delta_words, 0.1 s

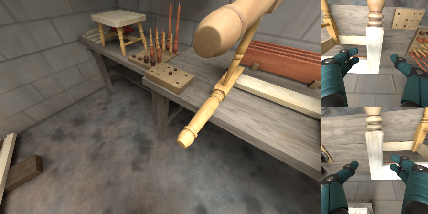R 511 -78 151, 16 98 13, -76 4 65, 72, tips 0 -45 146, 12 43 146, -12 44 146. L 243 -75 368, 13 98 15, -76 0 65, 71, tips 0 45 145, 12 -44 146, -12 -44 147. Base. Head 34 48. Camera 1025, 0 74 67, 100 0 0

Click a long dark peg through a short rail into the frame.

R left 1 away 1 tipaway 0 open 1t500500500i500501500m500500500 L left 1 down 1 tipaway 0 open 1t500500500i500499500m500499500 B500506497
